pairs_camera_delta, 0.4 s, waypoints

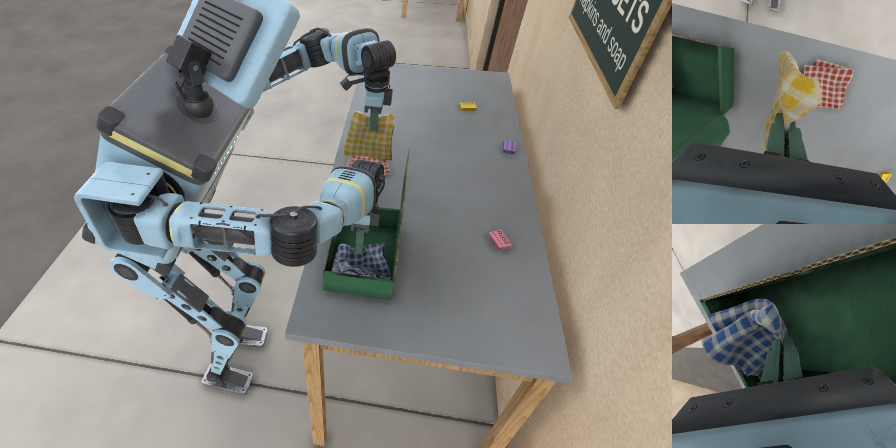R 63 66 1203, -7 92 39, 17 -38 91, 3. L 111 -289 1301, 0 70 71, 19 -70 69, 3. Base. Camera 973, 0 -70 -71

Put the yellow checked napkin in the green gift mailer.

R: position x=+4 y=-1 z=+29 rotation rx=-0.8 ry=+0.0 rz=+0.0 grip=+2 | L: position x=+0 y=+0 z=+0 grip=-1 | base forward=+0 left=+0 turn_left=+0.0
